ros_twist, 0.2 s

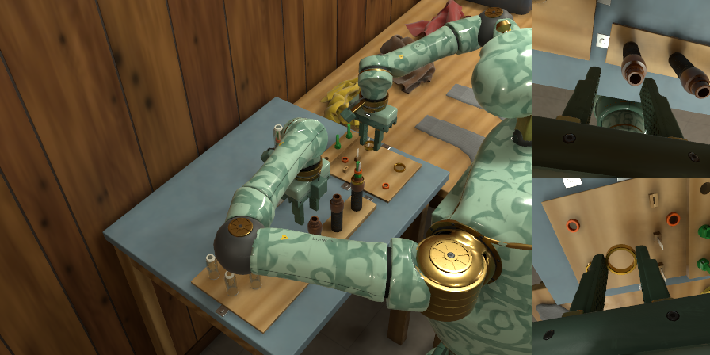R 466 -220 105, 1 0 -100, 100 0 1, 30. L 427 100 152, 0 0 -100, -2 -100 0, 42. Base. Camera -116 784 1097, 50 -52 -69, -77 -63 -8

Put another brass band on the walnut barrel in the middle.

right_twist: {linear: {x: -0.037, y: 0.159, z: 0.181}, angular: {x: 0.00, y: 0.00, z: 0.00}}
right_gripper: {position: 0.000}
left_twist: {linear: {x: 0.062, y: 0.181, z: -0.054}, angular: {x: 0.00, y: 0.00, z: 0.00}}
left_gripper: {position: 0.036}
cmd_vel: {linear: {x: 0.000, y: 0.000}, angular: {z: 0.00}}
